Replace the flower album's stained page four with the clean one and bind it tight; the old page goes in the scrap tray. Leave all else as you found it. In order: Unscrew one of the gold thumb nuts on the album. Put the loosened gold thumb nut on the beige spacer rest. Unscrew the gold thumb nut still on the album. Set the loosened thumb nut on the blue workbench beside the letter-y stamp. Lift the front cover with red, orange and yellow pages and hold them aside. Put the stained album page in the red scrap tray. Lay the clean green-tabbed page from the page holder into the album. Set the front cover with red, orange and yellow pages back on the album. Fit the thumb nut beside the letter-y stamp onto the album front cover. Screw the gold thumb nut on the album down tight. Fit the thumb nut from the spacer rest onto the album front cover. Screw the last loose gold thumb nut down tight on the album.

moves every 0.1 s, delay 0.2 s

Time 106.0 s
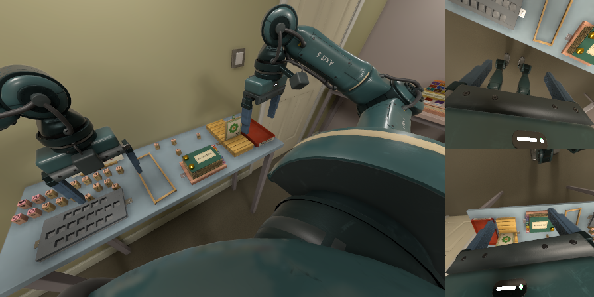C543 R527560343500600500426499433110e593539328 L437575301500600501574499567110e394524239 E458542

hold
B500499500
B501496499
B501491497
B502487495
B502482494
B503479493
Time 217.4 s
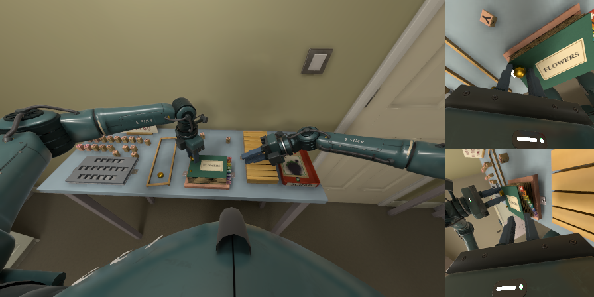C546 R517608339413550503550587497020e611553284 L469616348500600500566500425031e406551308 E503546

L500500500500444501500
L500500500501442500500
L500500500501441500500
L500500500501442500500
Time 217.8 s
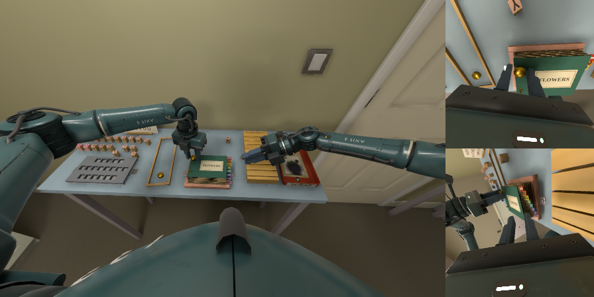C546 R517608339413550503550587497020e611553284 L469616348500600500598500478031e406552308 E503546

L500500500500442500500
L500500500500442500500
L500500500501441501500
L500500500501441501500
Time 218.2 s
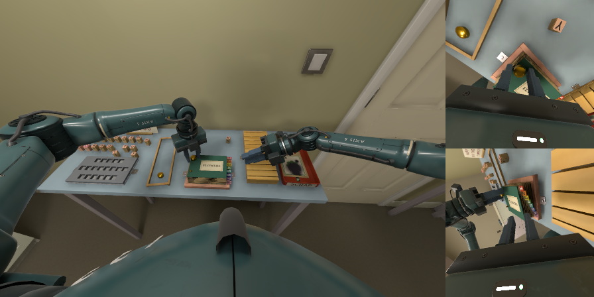C546 R517608339413550503550587497020e611553284 L469616348500600500582500557031e406554308 E503546

L500500500501442500500
L500500500500442500500
L500500500500442500500e500501500
L500500500501442501500
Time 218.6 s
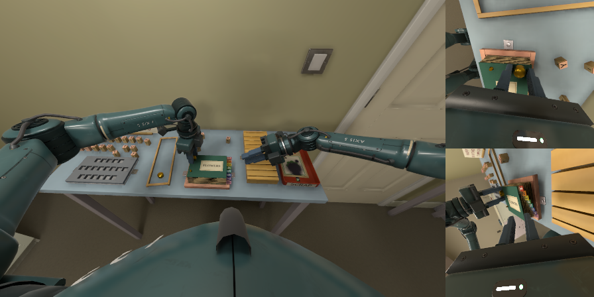C546 R517608339413550503550587497020e611553284 L469616348500600500512500599031e406555307 E503546

L500500500501442501500
L501500500501442500500
L500500500501442500500
L500500500500442500500
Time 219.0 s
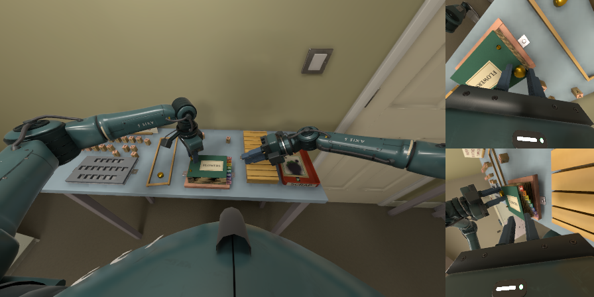C546 R517608339413550503550587497020e611553284 L469616348500600500435500576031e406556307 E503546

L500500500500441500500
L500500500501441501500
L500501499501442501500
L500500500501442500500
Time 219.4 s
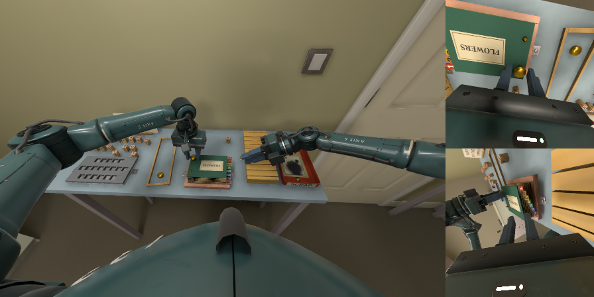C546 R517608339413550503550587497020e611553284 L469616348500600500400500502031e406559307 E503546

L500500500500442500500
L500500500500442500500
L501500500500442501500
L500500500501442501500
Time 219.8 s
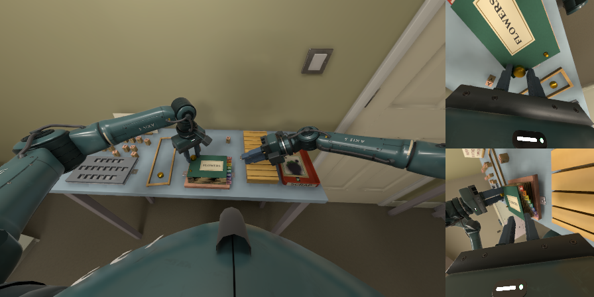C546 R517608339413550503550587497020e611553284 L469616348500600500431500428031e406561306 E503546

L500500500501441501500e501503499
L500500500501445500500
L500500500500465500500
L500501500500486500500
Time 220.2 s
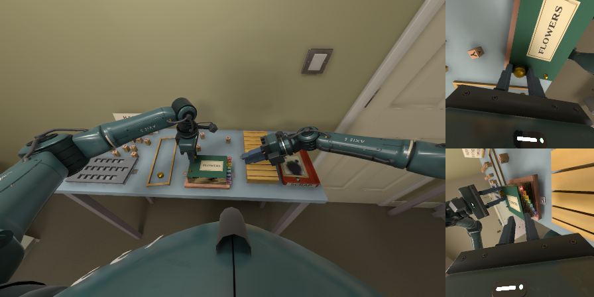C546 R517608339413550503550587497020e611553284 L469616348500600500507500400031e407564306 E503546

hold
L500500500
L500500500500501500489
hold
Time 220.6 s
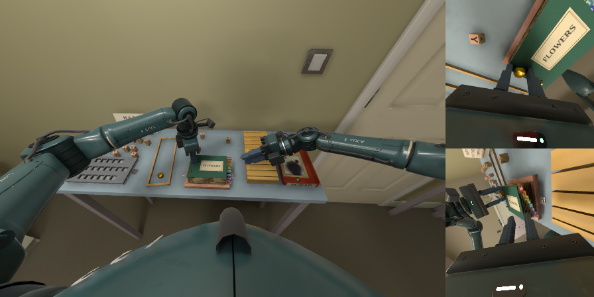C546 R517608339413550503550587497020e611553284 L469616348500600500528500404031e407565305 E503546

L500501500500504500500
L500501500499523500500
L500501500499544500500
L500501500499556500500
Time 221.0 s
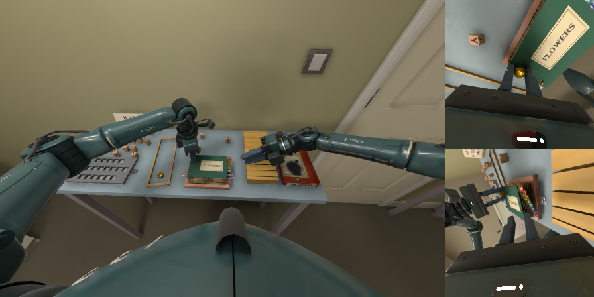C546 R517608339413550503550587497020e611553284 L469616348500600500523500403023e407565305 E503546

L500501500499558499500
L500501500499558499500
L500501500499558500500
L500501500499558500500
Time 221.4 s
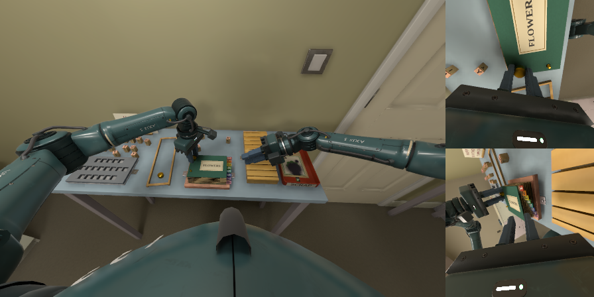C546 R517608339413550503550587497020e611553284 L469616348500600500447500415023e407562306 E503546

L500501500499558500500
L500501500499558500500
L500501500499559500500
L500501500499559500500
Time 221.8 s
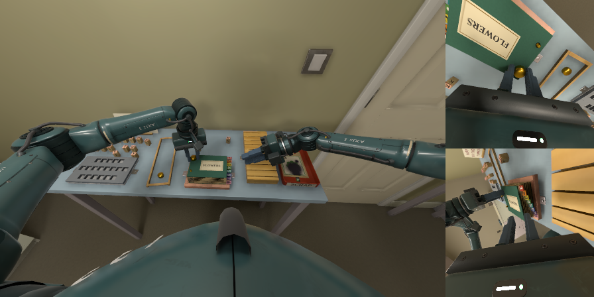C546 R517608339413550503550587497020e611553284 L469616348500600500402500481023e407560307 E503546

L500501500499558500500
L500501500500558500500
L500501500499558499500
L500501500499558499500
